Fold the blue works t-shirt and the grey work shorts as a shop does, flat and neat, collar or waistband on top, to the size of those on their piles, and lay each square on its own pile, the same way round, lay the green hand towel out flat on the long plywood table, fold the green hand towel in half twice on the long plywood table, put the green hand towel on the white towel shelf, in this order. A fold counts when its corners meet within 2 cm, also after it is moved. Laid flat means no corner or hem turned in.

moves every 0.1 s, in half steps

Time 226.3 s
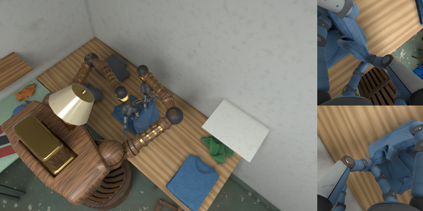C561 R505864469530592474416538539001t500492676i616500677m500513675r385500677e536788394 L472868427530592475584462461000t500502677i616500677m500482676r371500671e388819522

R432540555493496490500 L438536551492498494500m500535474
R435546553495496491500e434508591 L439544550492498494500
R438550551494496493500e433512584 L442548547492496492500
R442552549494498493500 L445550546492496492500
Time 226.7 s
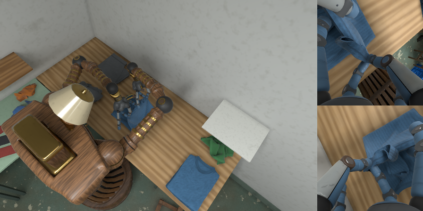C561 R490874481536588470418545534001t500492676i616500677m499513675r385500677e522791413 L459878438537588470582454466000t500502677i616500677m500482675r371500671e362834527

R443558545494498493500e431530577 L448552545492498494500
R446558544494496493500e426520570 L449554541493498495500
R447558542494496493500e426536568 L450556539494498493500
R447560540493498495500e422538564 L450556539492498492500
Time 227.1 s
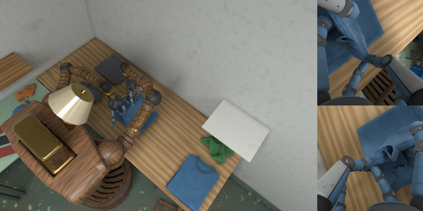C561 R478888491541584465420552530001t500492676i616500677m499513675r385500677e505797429 L447890447542584465580448470000t500502677i616500677m500482675r371500671e334851523

R449562541495498496500e416536562 L450558539492496494500
R449562541496496494500e415548559 L451560542492496494500
R450564539495496491500 L452560540492498492500
R453568538495498491500 L453564536492498492500
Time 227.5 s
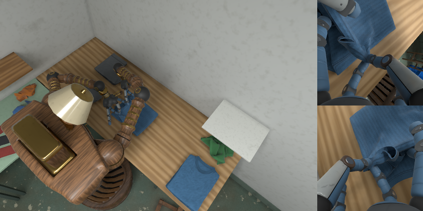C561 R467902501546580461422558526001t500492676i616500677m499513675r385500677e486808442 L436904457548578460577441475000t500502677i616500677m500482675r371500671e306865510

R457570534494498493500 L460566532491498492500
R468562523496498494500 L469558526492498492500e431548433
R480550515498498495500 L478548516494500493500
R488534508499498497500 L487534510
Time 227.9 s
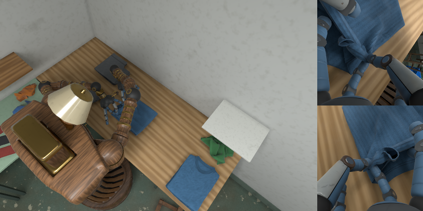C561 R460915506550576458425562522001t500492676i616500677m499513675r385500677e471822448 L430916462553572456573434479000t500502677i616500677m500482675r371500671e290876495

R492520503 L492520503498500499500
R497508501501498498500 L496508500
hold
hold
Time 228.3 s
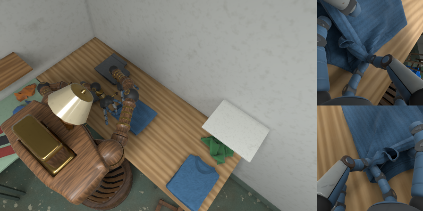C561 R460917507551575458425563522001t500492676i616500677m499513675r385500677e468825449 L429918462553572456572434480000t500502677i616500677m500482675r371500671e288877492

hold
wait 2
R502498495 L502498496
L504498495
hold
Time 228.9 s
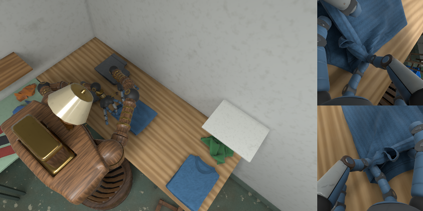C561 R460917506551575458425563522001t500492676i616500677m499513675r385500677e468825449 L429918462553572456573434480000t500502677i616500677m500482675r371500671e289877493

hold
L499500497
hold
Rt500519485i503500499m501471478r497500499 Lt500477482i503500499m500531478r499500499
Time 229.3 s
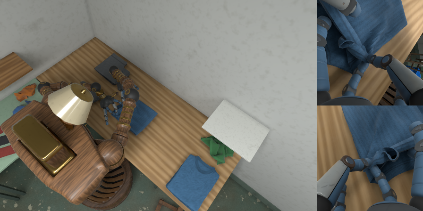C561 R460917506551575458425563522001t500492676i616500677m499513675r385500677e468825449 L429918462553572456573434480000t500502677i616500677m500482675r371500671e289877493

R502500496t500503495i514500493m501488491r485500492 Lt500496493i515500492m500515491r495500496
Rt500483501i517500491m501511501r479500487 Lt500521502i517500490m500495501r486500489
Rt500477503i521500487m501520504r476500484 Lt500524502i525500483m500487504
Rt500477504i516500489m500523506r482500487 Lt500525502i517500487m500483506
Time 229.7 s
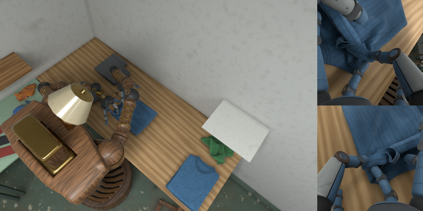C561 R460917506551575458425563522023t500477677i634500667m500520675r364500665e468825449 L430918462553572456573434480020t500520678i635500666m500480675r364500666e289877493

Rt500490502i511500491m500513504r491500493 Lt500512501i511500491m500490504
Rt500498501i506500494m500504502r496500497 Lt500503500r496500497
Rt500502500 Lr495500496
Rm500499500 Lr495500496
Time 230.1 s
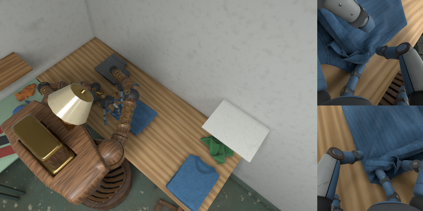C561 R460917506551575458425563522046t500467679i645500658m500533679r354500657e468825449 L430918462553572456573434480041t500531679i645500658m500470679r359500662e289877493

Lt500499500r495500496
hold
hold
hold
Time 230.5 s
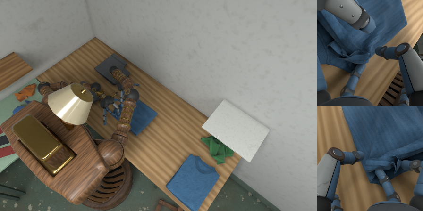C561 R460917506551575458425563522045t500468679i646500657m500532679r354500657e468825449 L430918462553572456573434480041t500530679i645500658m500470679r354500658e289877493

hold
R499496497
R498496499503502503500 L498496499504500502500
R497494501506502507500 L497494501508500508500
R497492501509500510500 L496492500510500513500
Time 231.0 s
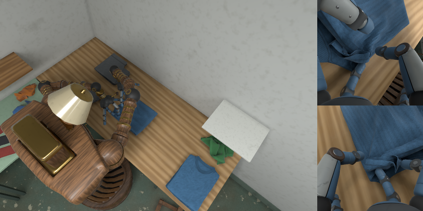C561 R459917507548578460423559524044t500468679i646500657m500532679r354500657e470824448 L429917463550576458575438478041t500530679i645500658m500470679r354500658e290875495

R496488500513498515500 L495488502514500517500
R496482500517500521500 L495484502519500521500
R496480498518500523500 L498482499522500525500
R501478498520500524500 L502480496522500525500
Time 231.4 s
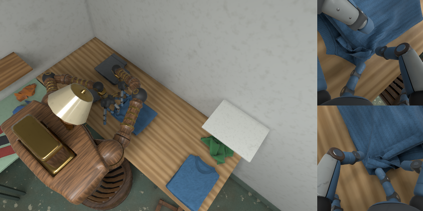C561 R458914508536589471415544530044t500468679i646500657m500532679r354500657e482817445 L427915464536588470584455470040t500530679i645500658m500470679r354500658e299863507

R504478495519502526500 L503478493522500525500
R506476492519502526500 L505478493522500525500
R507478490518500523500 L508478492520502524500e603444549
R506480492516500518500 L507480490517502521500
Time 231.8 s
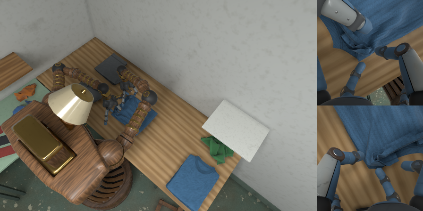C561 R459910507520597485409524535044t500468679i646500657m500532679r354500657e499810436 L428910463519597484591476465040t500530679i645500658m500470679r354500658e320849520

R505486493511500514500 L504486491513500515500
R502492495507500510500 L502492495508500508500
R500494496 L499496497503500503500
L499498497501500503500
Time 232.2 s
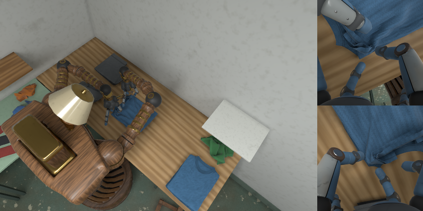C561 R459908507514598489408517536044t500468679i646500657m500532679r354500657e505808432 L428909463514598489592483464040t500530679i645500658m500470679r354500658e330844524

hold
hold
hold
hold
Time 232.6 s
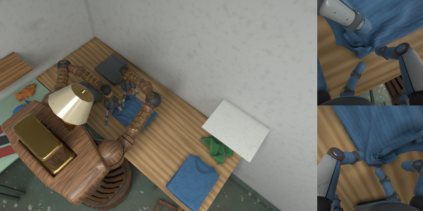C561 R459908507514598489408517536044t500468679i646500657m500532679r354500657e505808432 L428909463513599489592484464040t500530679i645500658m500470679r354500658e331843524

R500498496503500503500 L502498496502500501500
R501498494504502506500 L502498495504500506500
R502498490506502511500 L506498492506502511500
R502500486508502517500 L509500489509502515500
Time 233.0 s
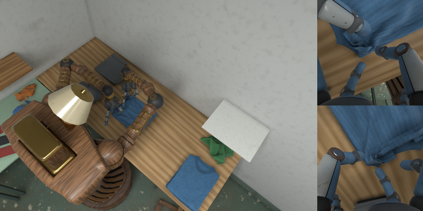C561 R459908506508599492408510537044t500468679i646500657m500532679r354500657e509808430 L429909462507599492592490463040t500530679i645500658m500470679r354500658e337841526

R503500484512502523500 L511500485513502521500
R502502481515502526500 L511500485515502526500
R502502481516502529500 L511502485516502529500
R503502484516502529500 L508502486516502529500
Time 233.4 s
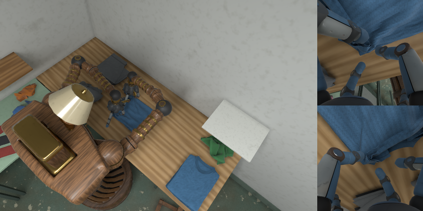C561 R459909503488599503408488538044t500468679i646500657m500532679r354500657e523812419 L431910460487599503591513462040t500530679i645500658m500470679r354500658e360834527

R503504488516502529500 L507504488516504529500
R502506490516502529500 L508506491517504527500e604462482
R504510491515502526500 L508508491516502524500e597450477
R504514491512502523500 L505510493512502523500e580464476
